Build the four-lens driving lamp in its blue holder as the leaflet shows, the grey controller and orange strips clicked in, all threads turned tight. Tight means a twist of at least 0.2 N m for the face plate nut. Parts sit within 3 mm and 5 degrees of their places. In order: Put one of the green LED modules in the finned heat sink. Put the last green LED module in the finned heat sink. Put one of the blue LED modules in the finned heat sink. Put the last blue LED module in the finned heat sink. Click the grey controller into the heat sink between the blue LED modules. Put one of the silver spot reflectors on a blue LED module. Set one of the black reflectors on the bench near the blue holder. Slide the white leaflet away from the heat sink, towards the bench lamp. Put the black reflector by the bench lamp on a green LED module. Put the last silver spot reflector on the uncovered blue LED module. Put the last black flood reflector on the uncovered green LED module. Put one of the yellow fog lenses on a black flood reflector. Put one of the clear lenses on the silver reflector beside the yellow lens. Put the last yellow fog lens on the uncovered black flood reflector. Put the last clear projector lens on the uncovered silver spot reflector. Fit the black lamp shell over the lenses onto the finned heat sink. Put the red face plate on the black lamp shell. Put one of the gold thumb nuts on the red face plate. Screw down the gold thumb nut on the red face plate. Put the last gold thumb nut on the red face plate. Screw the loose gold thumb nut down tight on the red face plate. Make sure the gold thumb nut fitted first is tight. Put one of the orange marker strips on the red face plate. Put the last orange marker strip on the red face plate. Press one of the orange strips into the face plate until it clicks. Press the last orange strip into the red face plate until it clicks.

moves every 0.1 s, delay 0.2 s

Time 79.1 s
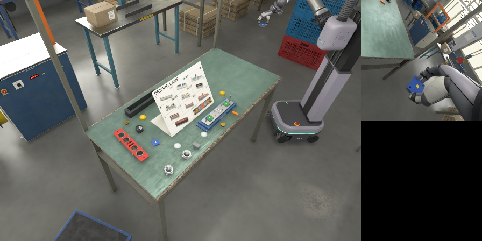C548 R673723718500600500402500519034t513515604i520562606m505562605r492536547e756673759

B471530500
B474526500
B478522500
B481518500
B485515499
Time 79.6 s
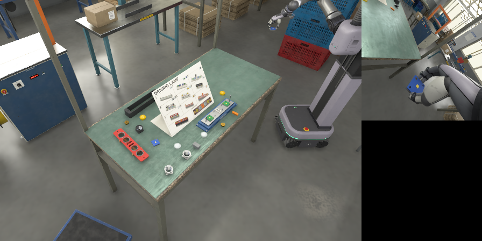C548 R688723702500600500402500519034t513515604i520562606m505562605r492536547e772673743

B489511500
B493507500
hold
B500503499
B502506497
